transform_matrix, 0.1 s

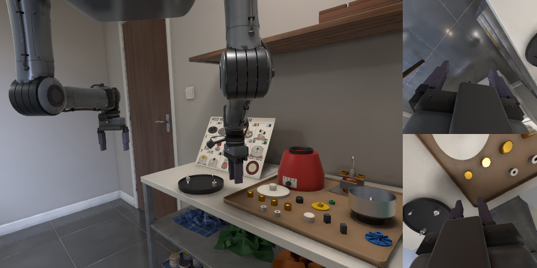R 268 -251 81, 0 0 -100, -94 -33 0, 36. L 381 233 189, 0 0 -100, -15 -99 0, 94. Base. Camera -559 -178 365, 99 5 -14, 5 -100 -5
right matrix: 0.329 -0.944 0.004 0.268 -0.944 -0.329 -0.002 -0.251 0.003 -0.004 -1.000 0.081; gripper: 0.036
left matrix: 0.988 -0.153 -0.003 0.381 -0.153 -0.988 -0.002 0.233 -0.002 0.002 -1.000 0.189; gripper: 0.094
base: 0.000 0.000 0.000

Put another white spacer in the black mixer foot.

right matrix: 0.584 -0.812 -0.004 0.231 -0.812 -0.584 -0.003 -0.278 0.000 0.005 -1.000 0.076
left matrix: 0.988 -0.153 -0.002 0.381 -0.153 -0.988 -0.001 0.234 -0.002 0.001 -1.000 0.189
